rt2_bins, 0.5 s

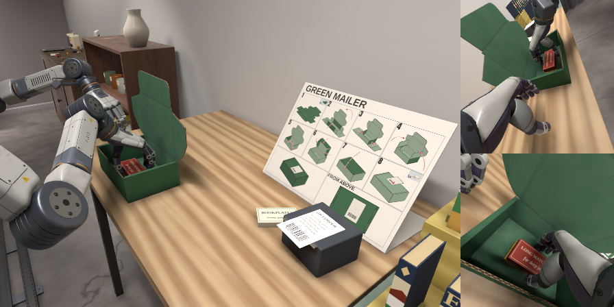R 509 -69 840, 0 -1 -100, 100 -6 0, 64, tips 15 7 124, 21 86 125, 4 86 125, -12 86 122, -28 88 109. L 519 147 889, 2 -7 -100, -36 93 -7, 70, tips 15 -4 125, 21 -89 126, 4 -90 125, -13 -90 122, -27 -89 109. Base. Camera 209 -900 1293, 56 70 -44, 78 -63 0

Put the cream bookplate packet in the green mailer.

0 127 105 190 125 127 138 76 128 126 128 128 129 128 128 129 128 128 129 128 128 130 127 128 128 128 128 128 128 70 128 128 128 128 128 128 128 128 128 128 128 128 128 128 128 128 128 128
